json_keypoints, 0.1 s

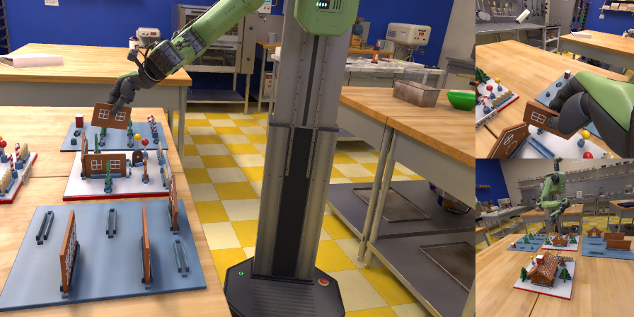R 351 -574 173, 22 -43 -88, -81 -58 8, 1, tips 15 38 124, 23 54 126, 6 54 125, -10 43 56. Base. Camera 1394 -181 471, -93 -4 -36, -7 99 8
{"arm": {"points": [325.0, -522.2, 278.5, 359.6, -567.5, 172.4, 342.9, -579.6, 174.1], "thumb": [14.8, 38.5, 123.9], "index": [23.4, 54.0, 125.8], "middle": [5.8, 54.4, 124.9], "ring": [-9.8, 42.6, 55.7]}, "base": [0.0, 0.0, 0.000]}

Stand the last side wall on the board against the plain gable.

{"arm": {"points": [325.2, -523.2, 276.7, 359.2, -568.4, 170.4, 342.5, -580.2, 172.1], "thumb": [17.0, 58.5, 115.6], "index": [21.1, 43.2, 121.6], "middle": [5.3, 45.9, 120.4], "ring": [-9.8, 42.6, 55.6]}}
